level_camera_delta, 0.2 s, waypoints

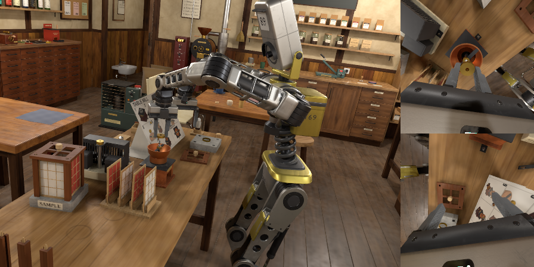R -31 472 1467, 0 100 0, -97 0 -24, 110. L -108 460 1266, 0 100 0, 96 0 27, 32. Base. Camera 663, 4 33 94, 99 -11 0

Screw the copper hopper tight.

R500500500 L500505500500501500490 B500500500
